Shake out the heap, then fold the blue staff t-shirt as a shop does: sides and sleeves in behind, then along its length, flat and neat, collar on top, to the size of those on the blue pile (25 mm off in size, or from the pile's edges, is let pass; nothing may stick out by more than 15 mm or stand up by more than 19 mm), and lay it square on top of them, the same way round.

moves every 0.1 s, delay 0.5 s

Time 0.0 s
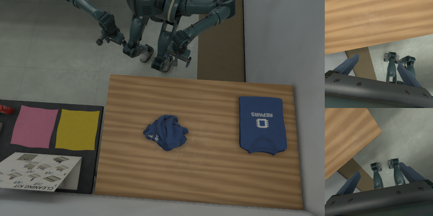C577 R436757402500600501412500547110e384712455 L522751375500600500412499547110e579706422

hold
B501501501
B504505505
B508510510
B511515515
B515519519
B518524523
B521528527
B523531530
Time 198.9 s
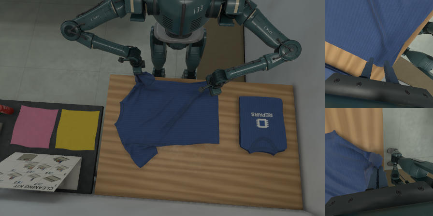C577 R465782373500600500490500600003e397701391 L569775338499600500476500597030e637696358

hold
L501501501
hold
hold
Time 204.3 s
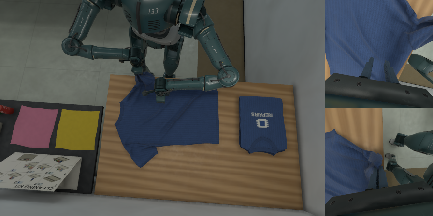C577 R466782373500600501490499599003e392717378 L499773328499600500503500600030e571698329

Re500510497 Le502511501
Re500509497 Le502511501
R501499501e500508497 Le502511501
Re500509497 L500500499e501511501
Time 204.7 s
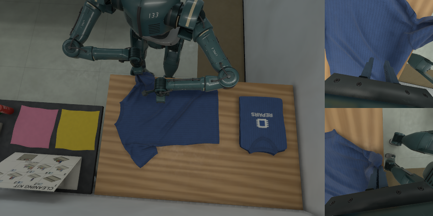C577 R466782373500600500490500599003e391720377 L499773328499600500503500600030e572701329

R500500500e500510498 Le501512501
Re500509498 Le501511501
Re500508498 Le501510501
Re500508498 Le501511501
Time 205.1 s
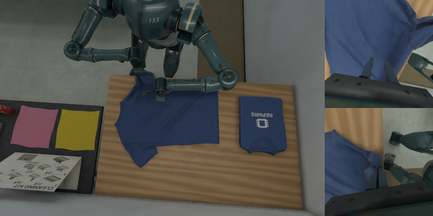C577 R466782373500600500490500599003e391724376 L499773328499600500503500600030e573706330

R500500500e500508498 Le500511501
Re500508498 L500501500e500511501
Re500507499 Le500509501
R500501500e500505499 Le500506500
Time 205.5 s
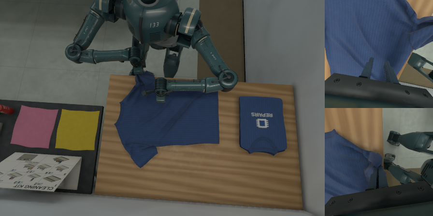C577 R466782373500600500490500599003e391728375 L499773328499600500503500600030e574711330

R500501500
hold
Re500501500 L500501500e500501500
hold
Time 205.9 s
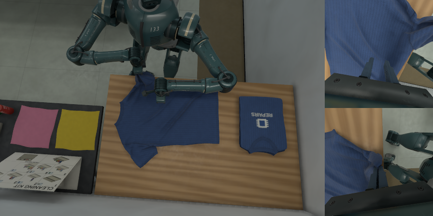C577 R466782373500600500490500599003e391731374 L499773328499600500503500600030e574716331

hold
hold
hold
L498501491499497501520
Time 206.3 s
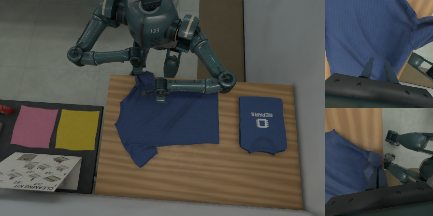C577 R466782373500600500490500599003e391732373 L499773328499600501503500600030e574717331

L496501480497494503500
L493501468496490505500
L491502459495487506500
L489503456495486506500
L489504457495486506500
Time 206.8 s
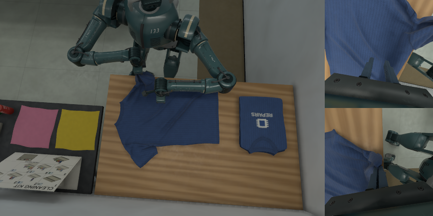C577 R466782373500600500490500599003e391733373 L499773328499600501503499600030e574718331

L490504457495486507500e494501497
L490505457494486507500
L490506458494486506500
L490507459494486506500
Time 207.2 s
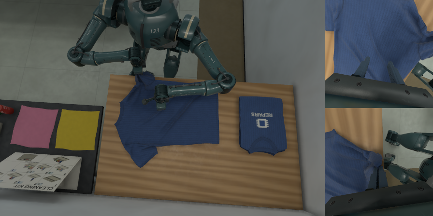C577 R466782373500600500490500599003e391733373 L496774315493600495489505599050e574719330

L490508459494486507500
L491508459495486507500
L491508460495487507500e485504494
L490509461495488508500
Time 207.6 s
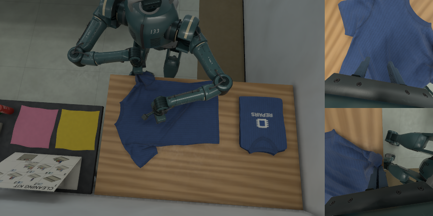C577 R466782373500600500490500599003e391733373 L491776296486598485467509594050e570720329

L490512461495488509500
L490516461496489509500
L490519463496490509500
L490522463496490510500
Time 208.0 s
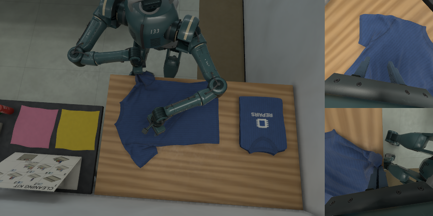C577 R466782373500600500490500599003e391733373 L487779278481595474447512584050e565724326

L490524463496489510500
L490525465496490509500
L492521472496492507500
L495516481497494505500
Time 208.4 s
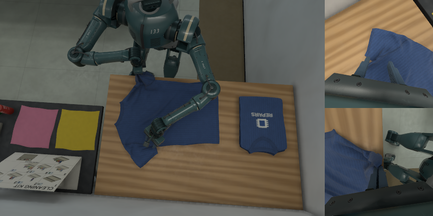C577 R466782373500600500490500599003e391733373 L483784261475590464432510572050e558728324

L497508490
L498502497500499501500
hold
L500500500
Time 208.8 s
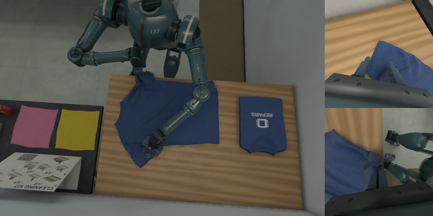C577 R466782373500600500490500599003e391733373 L478794245469584455420503561050e548736322

hold
L500504499
L500508498e495501500
L499514497
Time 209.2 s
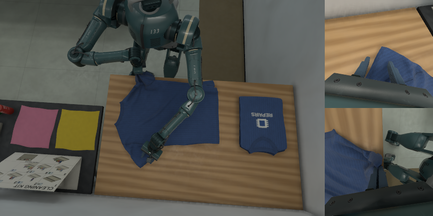C577 R466782373500600500490500599003e391733373 L477798240468581452417500556050e543740323

L499517497499500501500
L499519497
L500517496
L499515497
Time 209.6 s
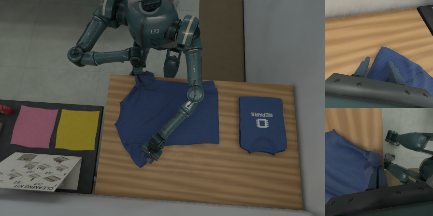C577 R466782373500600500490500599003e391733373 L477799240468581452417500556050e542740323

L500510498
L501509500
hold
L501509500
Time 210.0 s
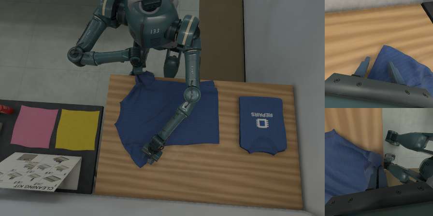C577 R466782373500600500490500599003e391733373 L476805238467581451417500556050e539744323

hold
hold
hold
L501509500501500498460
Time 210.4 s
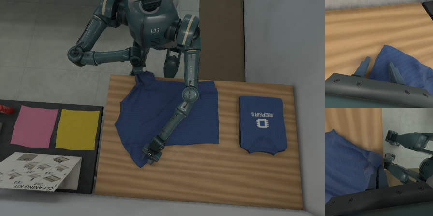C577 R466782373500600500490500599003e391733373 L476808237466580451417499556050e536746324

L501509500501500498460
L501509500500499498460
L504509500500499498460
hold
hold
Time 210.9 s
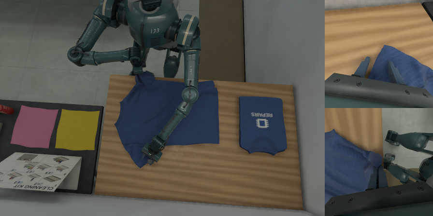C577 R466782373500600500490500599003e391733373 L476808237465580451417499556050e536746324

hold
hold
hold
hold
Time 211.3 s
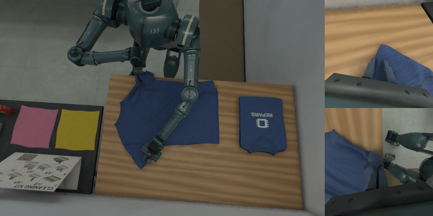C577 R465782373500600500490500599003e391733373 L475808237465580451417499556022e536746324

R500502501 L503505500
R500504502 L503500500
R500507505 L501492499
R500509509 L499483499
R500511511 L498478498
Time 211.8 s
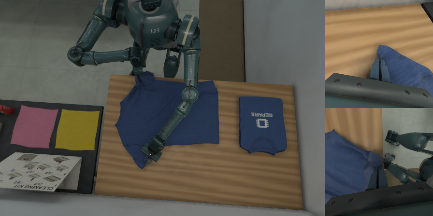C577 R466782373500600500490500599003e391733373 L475808237465580450417499556003e536746324

R501512512 L498479498
R501513514 L498482497
R501512515 L498482497
R501511513 L498486498
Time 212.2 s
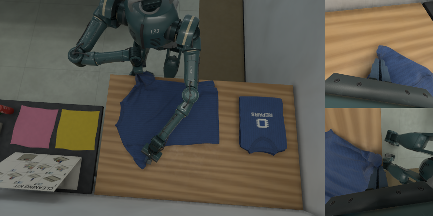C577 R466784375500600500490499599003e391734373 L476806237467581451417500556003e537745323

R501508510 L498490498
R501504505 L499495498
hold
R500500500 L500500500
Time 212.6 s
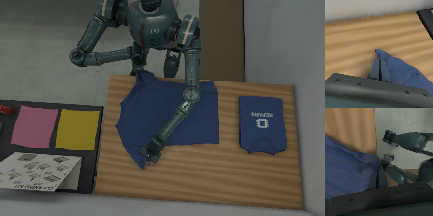C577 R466789380500600500490500599003e391737374 L475798236467581451417500556003e537741323

hold
hold
hold
hold
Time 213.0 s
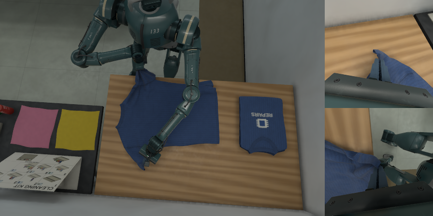C577 R466792384500600500490500599003e392740374 L474793235467581451417500556003e537739322

hold
R503501501501500499500 L500500499
R507502503503500499500 L500500498
R511502504504500499500 L499500497499500501500
R514501505505500499500 L499500496498500501500
R515501506506500498500 L500500496
R515502506506500498500 L500500496499500501500
R512502504505499498500 L500500497499500501500
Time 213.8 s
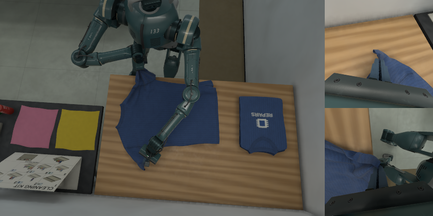C577 R467792384500600502490498599003e392740374 L474793235467581451417500556003e537739322

R508501503504499499500 L500500497
R504500502 L500500498499500500500
hold
hold
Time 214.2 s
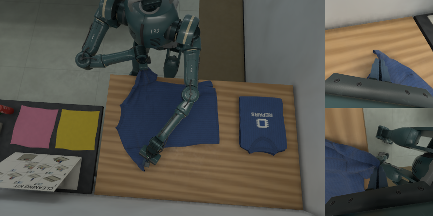C577 R473793387502600510490491599003e397742372 L474793233466579450417500556003e536739322

hold
hold
hold
L500499500
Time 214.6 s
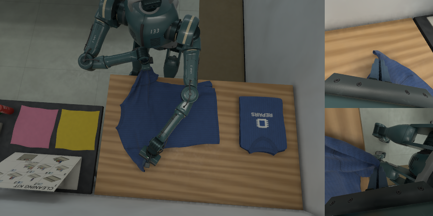C577 R476793388503599514489486598003e400744371 L474793233465579449417500556003e535740322

hold
L500499499
hold
hold
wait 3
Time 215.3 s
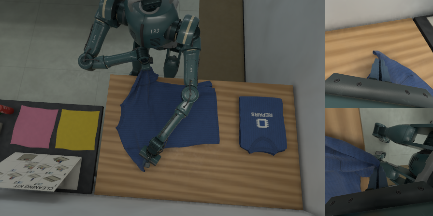C577 R476793388504599514489487598003e400744371 L474793233465578449417500556003e535740322

R501501500 L499495503500503498500e502493499
R501503500 L498489507500506495500
R500504500 L498483511500509492500
R500504499 L498481514499512490500
R500503499 L499480515499513490500
R500502499 L499481516500513490500
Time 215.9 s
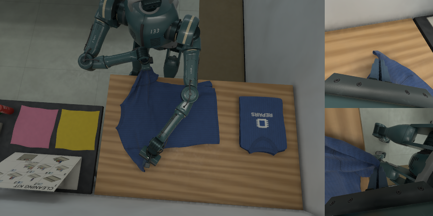C577 R476793388503599514489487598003e400744371 L474793233465579449417500556003e535740322

R500502499 L499483517500514490500
R501502498499500500500 L500485518500514490500
R501501498 L500486519500514491500
R501500498499500501500 L500487520501514491500
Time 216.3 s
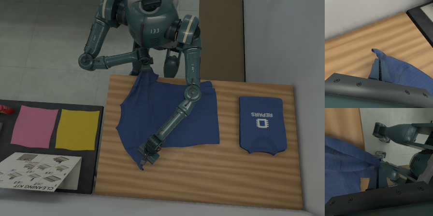C577 R476795387504599514489487598003e400745371 L473785238468582453428511568003e538734322

R500500498498500501500 L501488520501514491500
R500501498 L501490520500514491500e505488500
R501501499499500500500 L501492521500515491500e507489501
R501500499 L501495522501515492500e507493501
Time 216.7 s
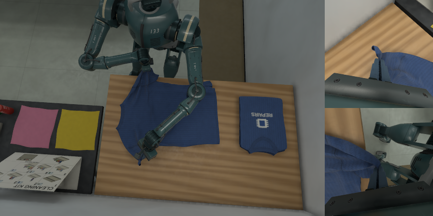C577 R477796387504599513489487599003e400745371 L473778245471587459445521581003e541729321

R501500499499500500500 L501496523501515493500e509494502
R501500499 L501497524501515493500
L501497525501516494500
R501500499499500500500 L501498525501516494500
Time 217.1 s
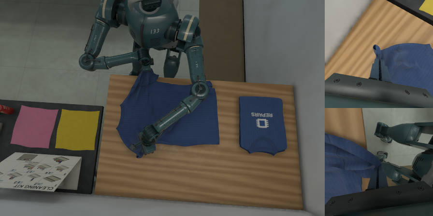C577 R477796386503599511489489599003e401745371 L474773254476590465467527591003e545724321

L502499525500515494500
R500500499 L502500526500516495500
L502502526499516496500
L501505526499516497500
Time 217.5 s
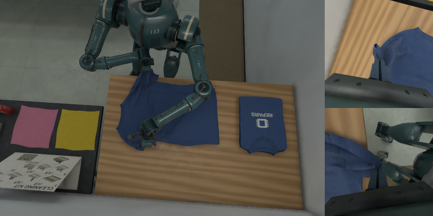C577 R477796386503599510489490599003e401745370 L474772263478593470488528595003e548721322

L501509527498516497500e512499503
L502511527498517498500
L502512526498517498500
L502514525498516498500
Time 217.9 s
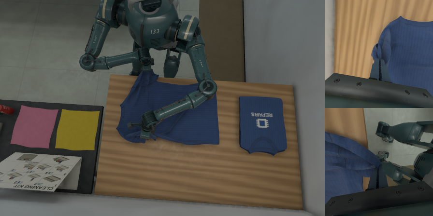C577 R477796385503600509489491599003e402745370 L475771276479595476517528595003e553720323

L502515524497516499500
L502517523497517500500
L502521522496517501500
L502523521496516502500
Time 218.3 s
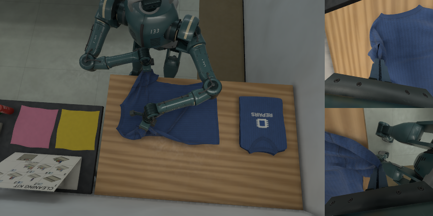C577 R477796385503600509489491599003e401745370 L476775286478595478538530588003e558721324

L502525519496515502500
L501527516496513501500
L501529513496510501500e506511503
L501529510495508501500e503509502
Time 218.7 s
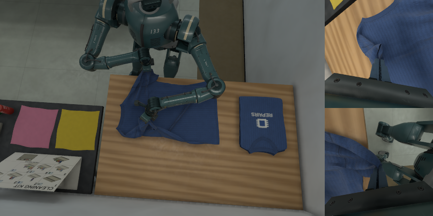C577 R477796385503600509489491599003e401745370 L477783298473594480561533572003e564724326

L501525507496506501500
L500519505497505501500
L500510502
hold
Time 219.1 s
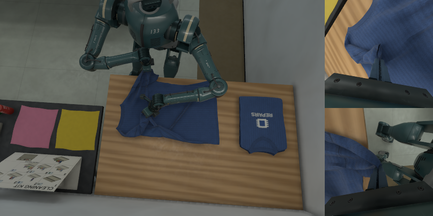C577 R477796385503600509489491599003e401745370 L478793305467593481573538557003e568729328

hold
L500500500
hold
L500499500
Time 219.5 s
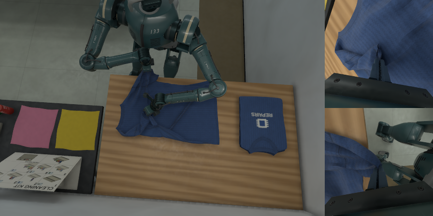C577 R477796385503600509489491599003e401745370 L478803308464591479578542547003e569733328

L500493499501499500500
L500485497502497500500
L500477494503494499500
L499472490504493498500
L498471488505491498500
L498473486505488499500
L499474483504486499500
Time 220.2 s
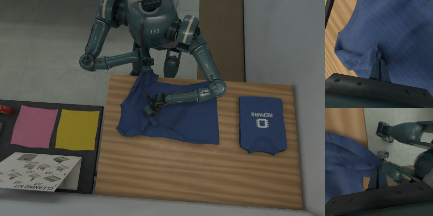C577 R477796385503600509489491599003e402745370 L478803308464591479577542547003e570733328

L499476481504485498500
L498479479504484498500
L498482478504484499500
L498484477503484500500e487489496
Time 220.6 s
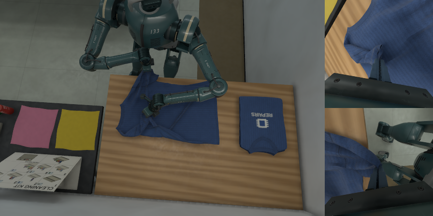C577 R477796385503600509489491599003e402745370 L478793305467592480574538556003e568728327

L498485475502484502500
L498487475502484502500
L498490474502484502500
L498490473502484502500
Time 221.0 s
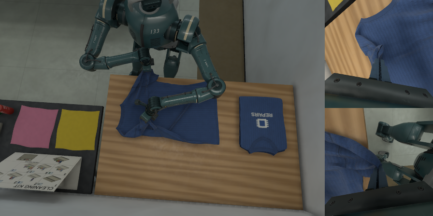C577 R477796385503600509489491599003e402745370 L477782297473594480560532573003e564724326

L498492474502484503500
R500500501 L499496475501484503500
R500500501501500500500 L499499475501484504500
R500501501502500500500 L498501475500484505500
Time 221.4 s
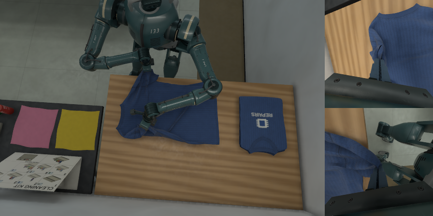C577 R477796385503600509489491599003e401744370 L476775286478595478538529588003e558721324

R500501501502500500500 L498502475499485506500
R500502502502500500500 L498502475499485506500e493501500
R500502502502500499500 L499502476499485506500
R500502502502500499500 L499502477499485507500
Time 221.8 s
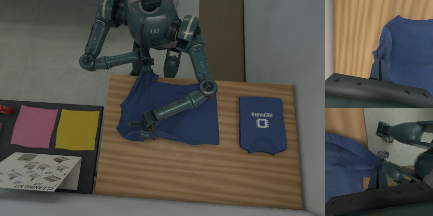C577 R477796385503600509489491599003e401744370 L475771274480595476514527595003e552720323

R500502502 L499504478499485507500
R500502501501500500500 L500506478499485508500
R500502501 L499508479499486509500
L499510480500486509500
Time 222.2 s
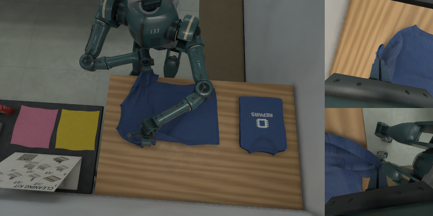C577 R477796386503599512490489599003e401745371 L474772263478593471490527596003e548722322

R501501501 L499511480500486509500
R501502501 L499513481500486509500
R500502501 L500514482499487509500
R500502501 L501515482500487509500
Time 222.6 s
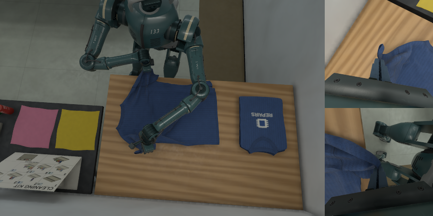C577 R477797386504599514490487599003e401746371 L474774253475590465465526590003e545724321

L501516482500487509500
R500501501 L502519483500487510500
R500502501 L502521484500487510500
R500503501 L502523487500487510500e492512501
